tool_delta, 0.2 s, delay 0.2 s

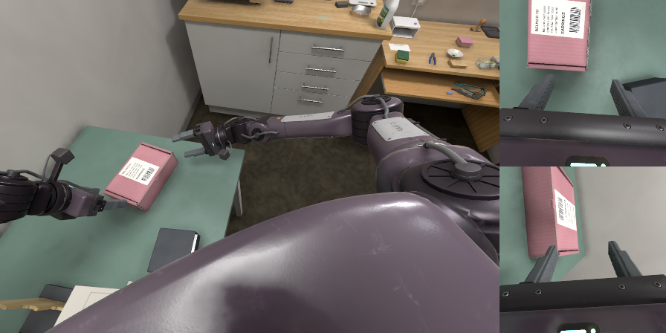R -222 548 387, -97 21 -15, -23 -97 9, 70. L -376 506 193, 14 93 35, 93 0 -36, 80. Base. Head -26 60. Camera 1515, 0 87 49, 100 0 0

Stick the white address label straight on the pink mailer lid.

R495505495500500500500 L500500500500500500500 B500500500
